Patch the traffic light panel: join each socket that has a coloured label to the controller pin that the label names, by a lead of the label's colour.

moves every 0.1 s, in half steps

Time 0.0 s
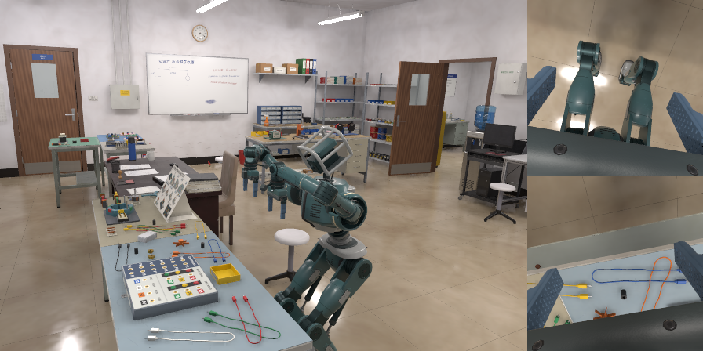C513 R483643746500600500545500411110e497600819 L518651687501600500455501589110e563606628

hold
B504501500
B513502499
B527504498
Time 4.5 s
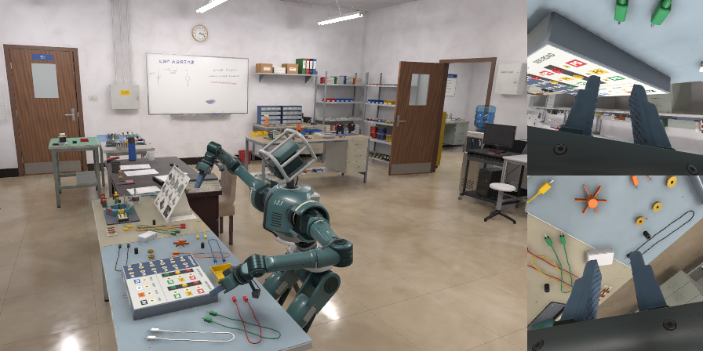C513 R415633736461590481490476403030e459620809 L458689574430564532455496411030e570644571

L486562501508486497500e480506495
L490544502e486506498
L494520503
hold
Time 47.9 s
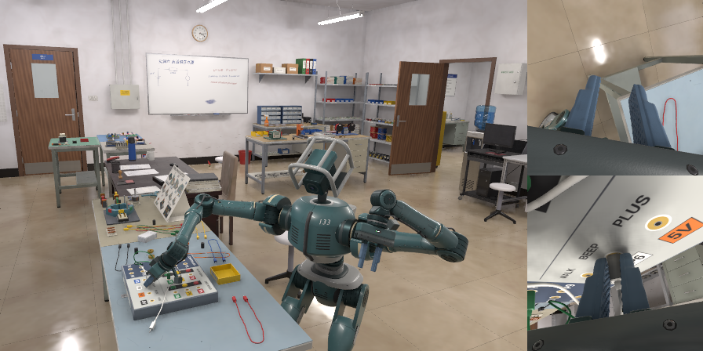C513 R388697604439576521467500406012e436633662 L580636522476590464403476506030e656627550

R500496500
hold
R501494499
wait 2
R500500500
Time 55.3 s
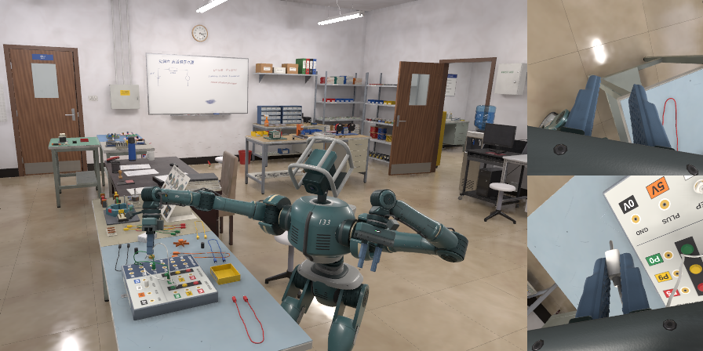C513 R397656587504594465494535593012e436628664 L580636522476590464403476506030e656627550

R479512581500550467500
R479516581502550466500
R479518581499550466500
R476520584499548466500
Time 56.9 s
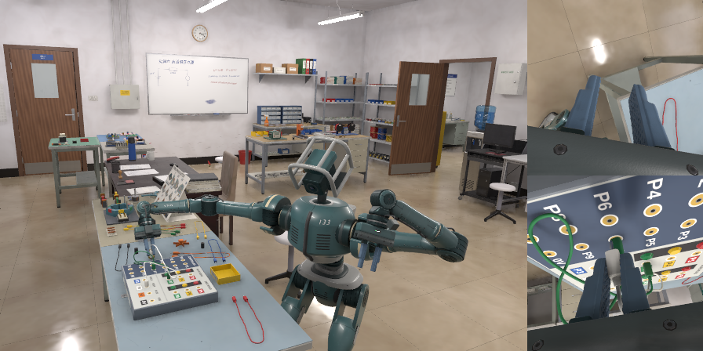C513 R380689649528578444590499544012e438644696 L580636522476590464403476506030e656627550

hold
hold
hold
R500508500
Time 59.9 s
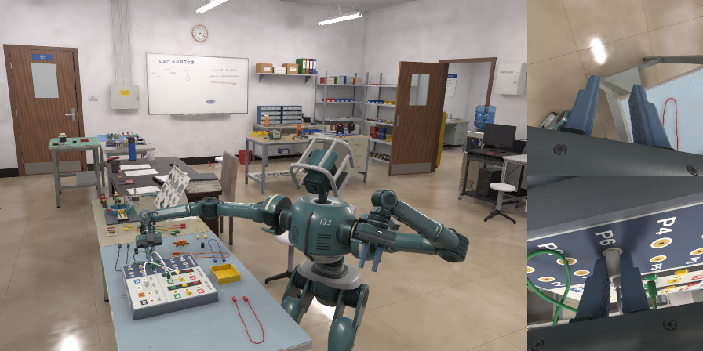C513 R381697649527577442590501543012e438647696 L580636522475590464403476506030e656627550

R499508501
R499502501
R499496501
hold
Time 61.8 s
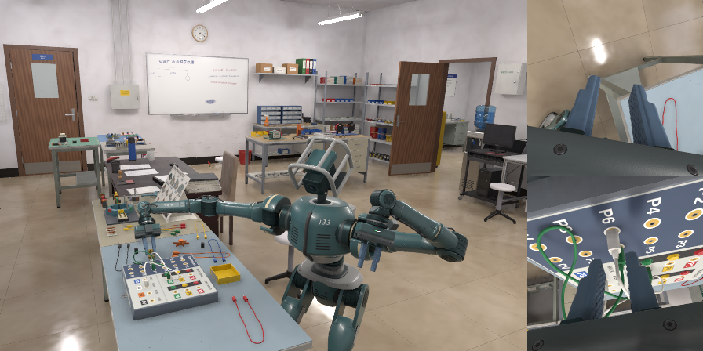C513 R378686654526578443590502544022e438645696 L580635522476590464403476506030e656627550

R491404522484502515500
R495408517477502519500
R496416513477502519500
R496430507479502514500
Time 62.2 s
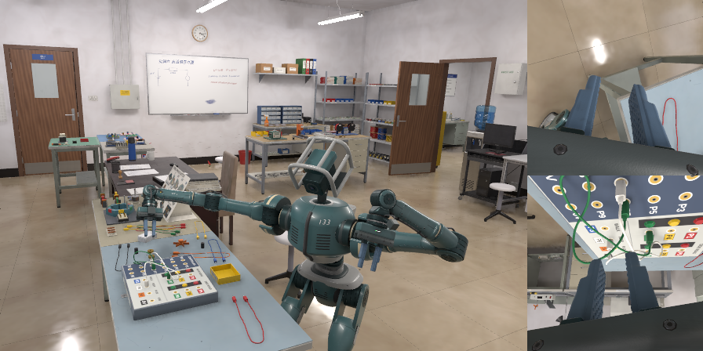C513 R377667657516571431589520541022e441642704 L580635522476590464403476506030e656627550

R496450504486502506500
R499470501
R500486500499500501500
hold
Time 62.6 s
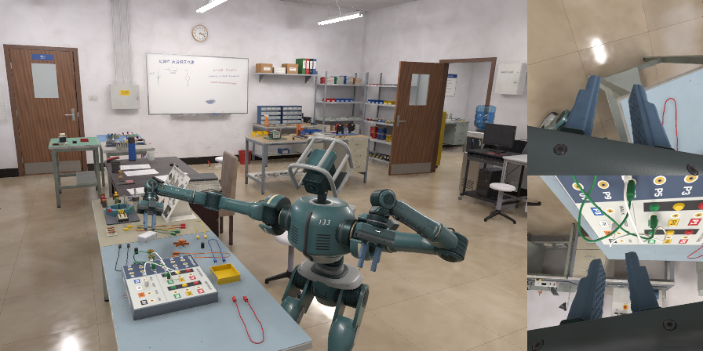C513 R377661657514568428589524539022e442641705 L580636522476590464403476506030e656627550

hold
hold
R500502500
hold
R500502500
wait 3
R500494500e500492500 L500492500e500492500
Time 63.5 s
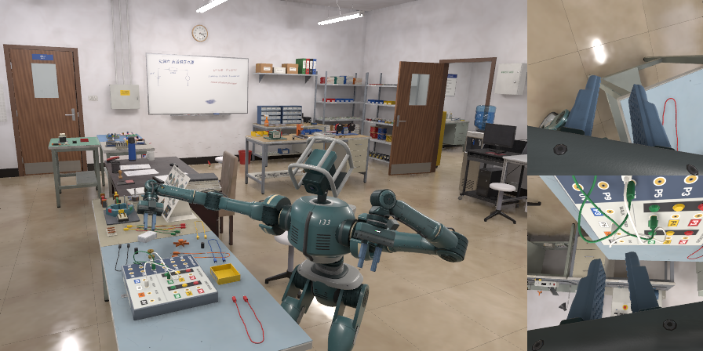C513 R377661657514568428589523539022e442641705 L580635522476590464403476506030e656627550

R500478500e500476500 L500478500e500478500
R500460500e500462500 L500462500e500462500
R500450500e499454499 L500452500e499454499
R500450500e499452499 L500448500e499452499
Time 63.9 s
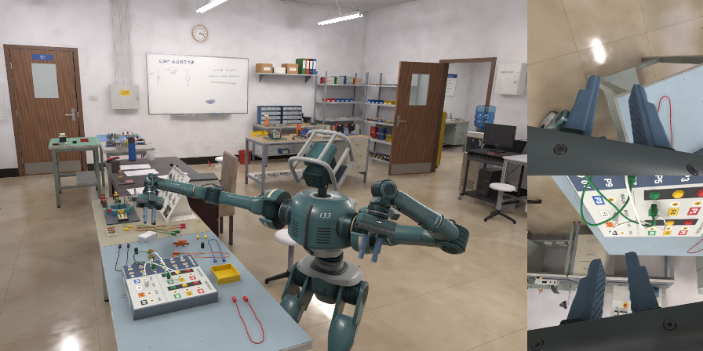C513 R377652657514568428589523539022e442634705 L580626522476590464403476506030e655619550

R500452500e500454500 L500452500e500454500
R500464500e500458503 L500464500e503460503
R500482500e502474504 L500482500e503476503
hold
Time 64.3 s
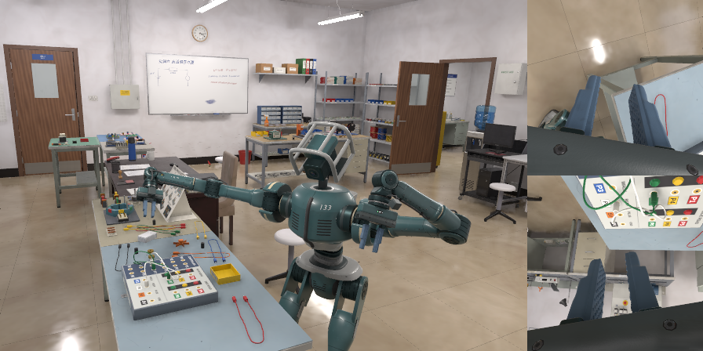C513 R377646657514568428589523539022e442626705 L580620522476590464403476506030e656611550

L500500500
hold
hold
hold
B501503496
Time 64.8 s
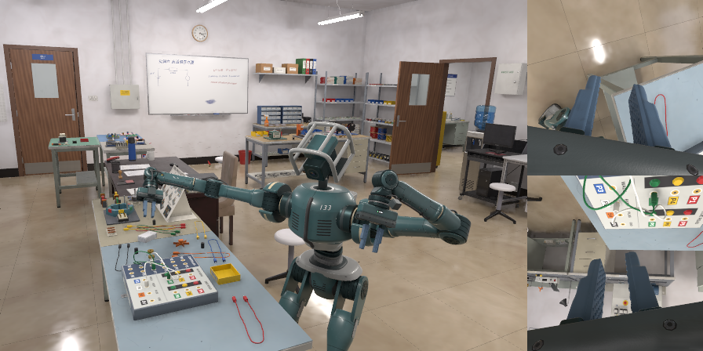C513 R377646657514568428589523539022e442626705 L580620522476590464403476506030e656611550

B504509486
B508517473
B511524462
B513529454
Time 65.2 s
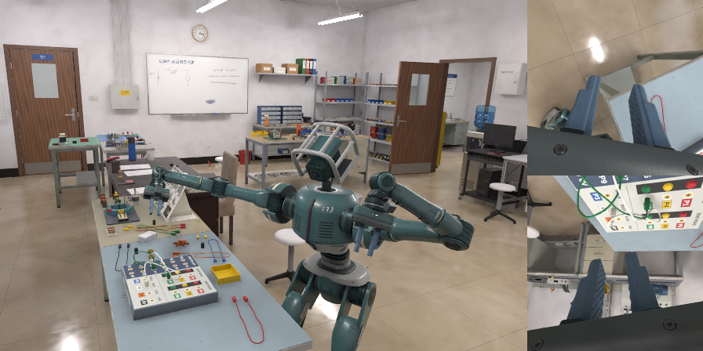C513 R382646667507568427592523531022e450626708 L573620514473590466404476514030e652611538

B514531451
B514530451
B513528455
B511523463
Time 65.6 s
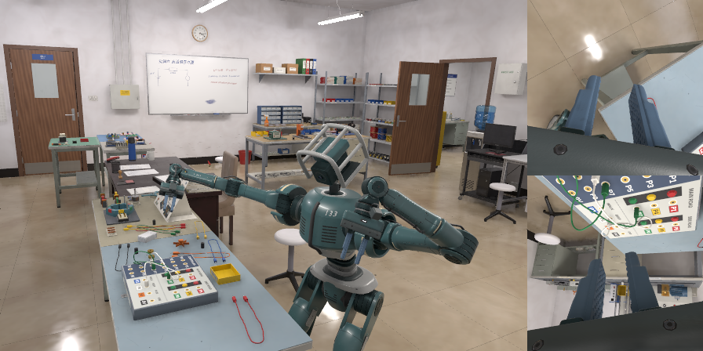C513 R394646680497568427596524518022e466626711 L561620502468590471407476528030e642611514

B507516474
B503508486
hold
hold
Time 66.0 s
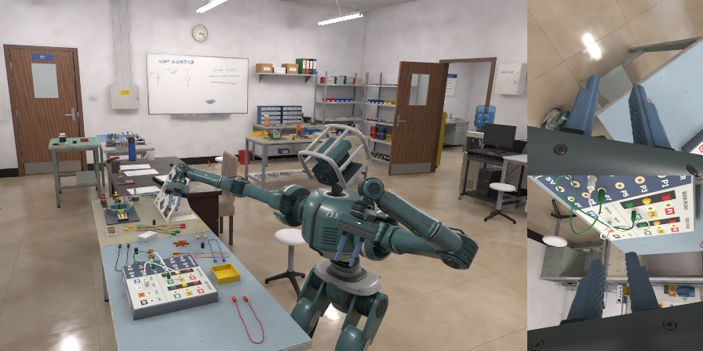C513 R397646684494568427596524514022e472626712 L557620500467590472408476531030e638611506

hold
hold
hold
R511508502501498501508
R524516503502492504500
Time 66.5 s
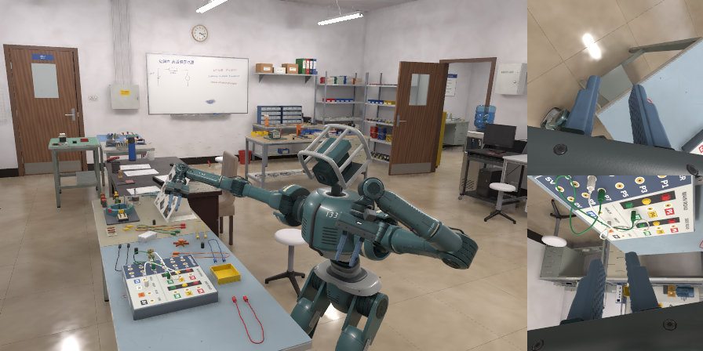C513 R397647684495568427596524515022e473626713 L557620500467590472408476531030e638611507

R537524504502478515500
R544528505502462524500
R546530507504454528500
R543526507503452530500
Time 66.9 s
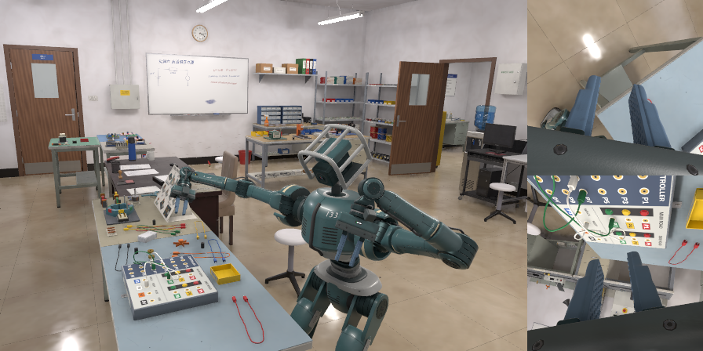C513 R406652685501569428585537537029e479629719 L557620500467590472408476531030e638611507

R540522504501450528500
R537520504497450527500
R534520504494452527500
R533518506491452527500
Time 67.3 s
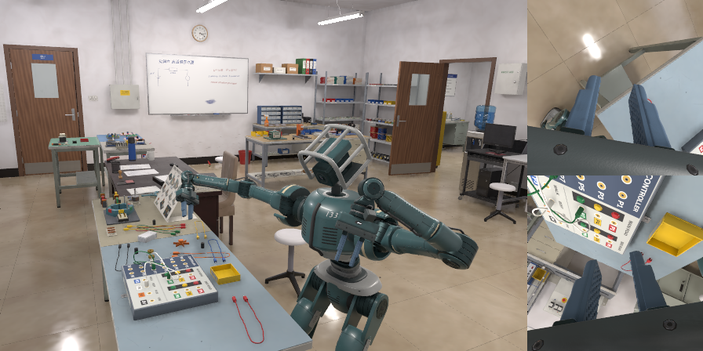C513 R414657686513569429557553563030e481629721 L557620500467590472408476531030e638611507

R534518504490452526500
R533518503490452526500
R531516504487454526500
R530516503483454525500
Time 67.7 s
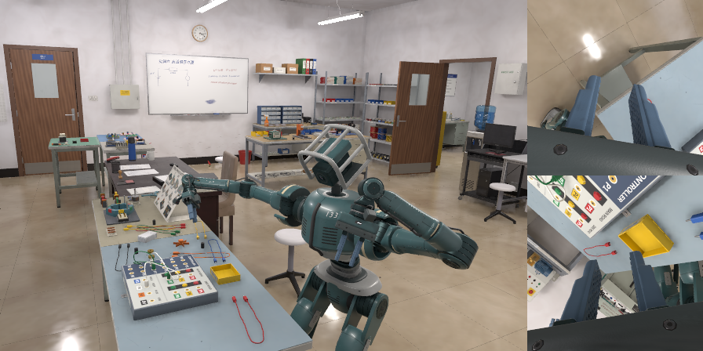C513 R421661687525567430521567571030e482630722 L557620500467590472408476531030e638611507

R531516504478454526500
R530516503477456528500
R531518504476460526500
R531518504474460528500
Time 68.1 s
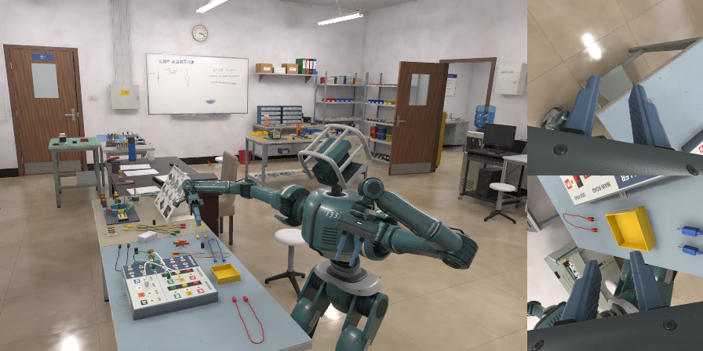C513 R428664688535561429485579560030e483630723 L557620500467590472408476531030e638611507

R533518506471462528500
R533518503470466529500e514510508
R533518503469468531500e520512511
R534520504467470532500e520512513
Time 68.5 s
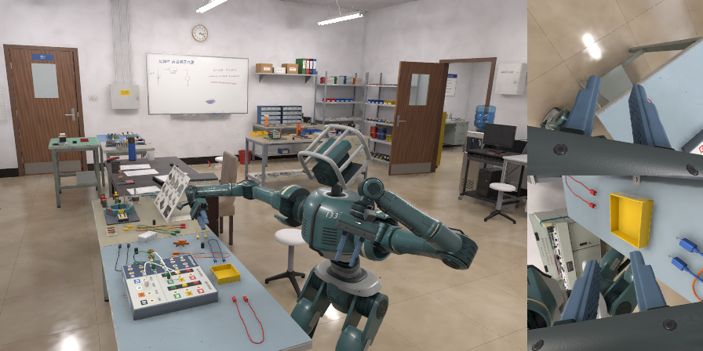C513 R435668689542553427455583534030e486632725 L557620500467590472408476531030e638611507

R534522504466474534500
R536524506467478535500
R536524506469480539500
R537526504470482544500
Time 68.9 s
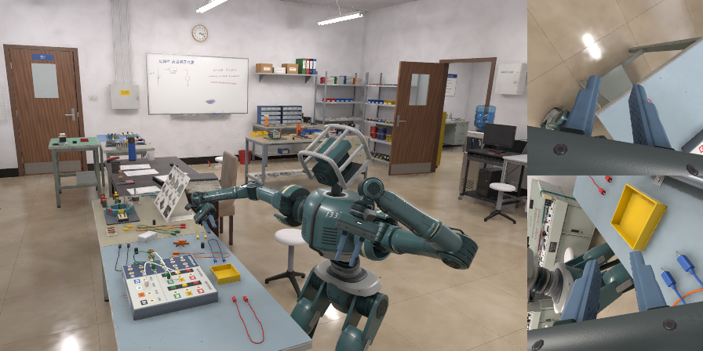C513 R443673690543546422431572505030e493634729 L557620500467590472408476531030e638611507

R537532504473484546500e548524522
R537536504476486549500
R534544504482488552500
R530550503486488553500
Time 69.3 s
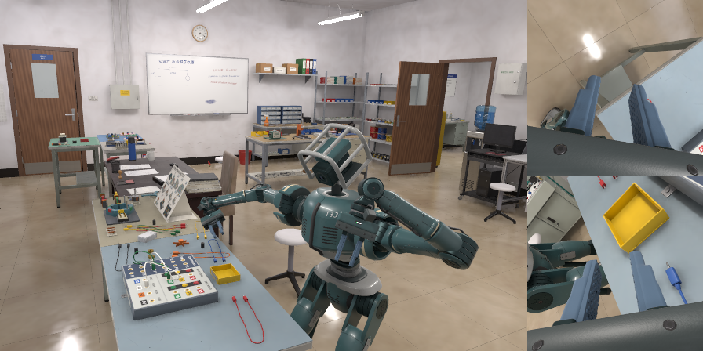C513 R450681690535546418411542486030e504639734 L557620500467590472408476531030e638611507

R524556498491486554500
R520564494496486554500
R515568490500488544500e535532503
R509566487503492530500
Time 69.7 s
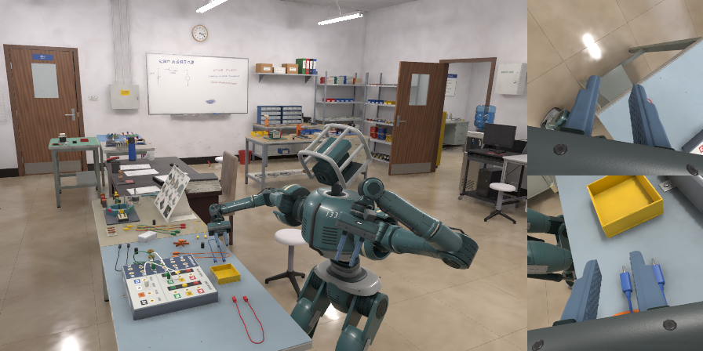C513 R455695689525553419403507475030e514645736 L557620500467590472408476531030e638611507

R505554488502496515500
R504538493503498506500
R501520496
hold
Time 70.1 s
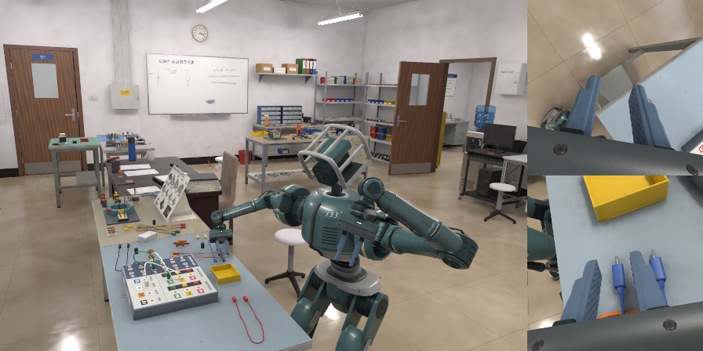C513 R456703687523556420404500473030e514647735 L557620500467590472408476531030e638611507

R500500500
hold
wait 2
R500498500
hold
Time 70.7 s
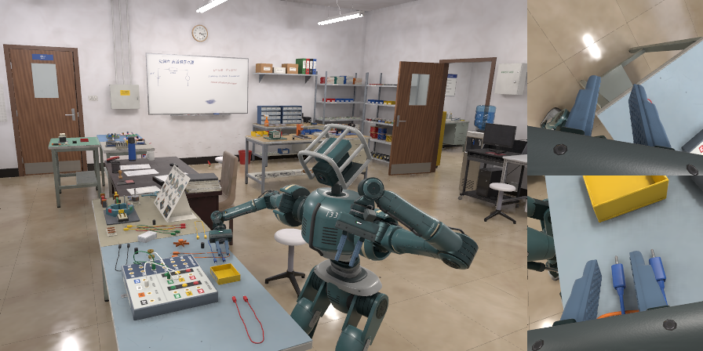C513 R456703687523556421404500473030e514647735 L557620500467590472408476531030e638611507

hold
hold
R500506500500502500500
R501514499
R503516500497502500500
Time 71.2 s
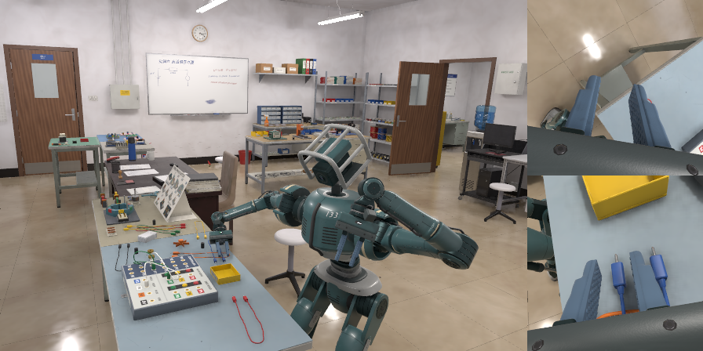C513 R456705687522556420404500473030e514647735 L557620500467590472408476531030e638611507

R501516499497502500500
R500518500500502500500
R500518500
R500516500
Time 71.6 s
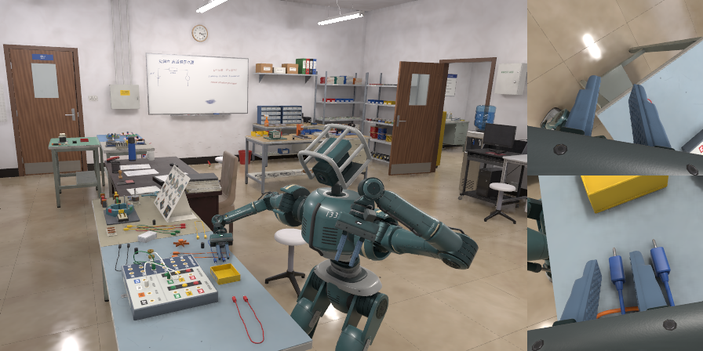C513 R456709687521556420403500475030e514648735 L557620500467590472408476531030e638611507

R500512500
R500508500
hold
hold
R500504500500500500470
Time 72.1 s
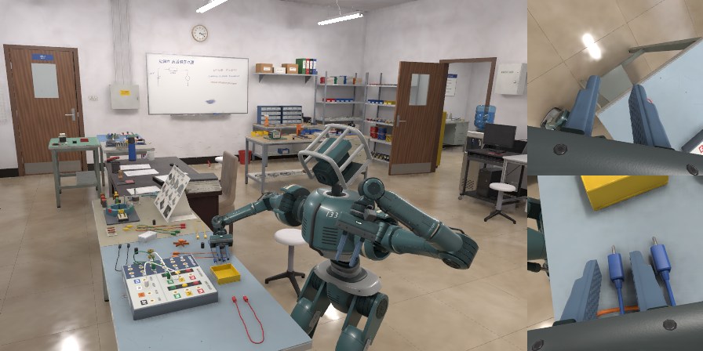C513 R456709687521555419403500474030e513649735 L557620500467590472408476531030e638611507

hold
R497504500501502501500
hold
hold
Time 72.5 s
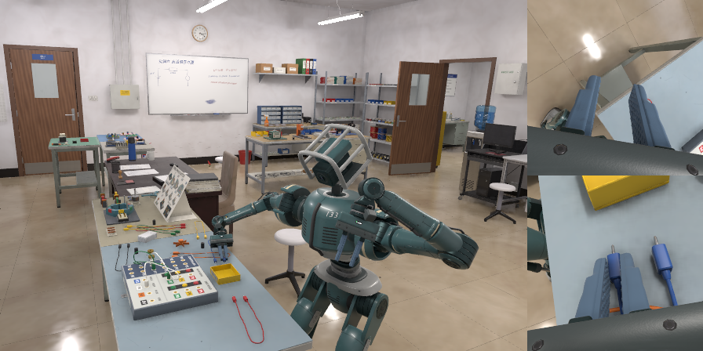C513 R457709687522555419403500474012e513649735 L557620500467590472408476531030e638611507

hold
R497500500
R497484500
R499462501501500501500
R497434509502494507500e516486506
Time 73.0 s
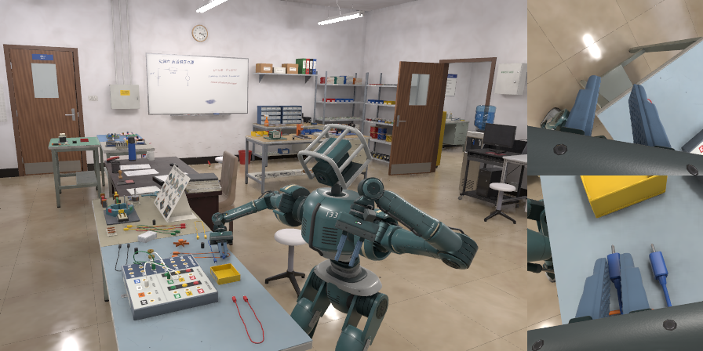C513 R456704688521556420403499474012e514647735 L557620500467590472408476531030e638611507

R492414517505490513500e513484507
R487406526508486518500
R484406535509484522500
R480408542512482528500
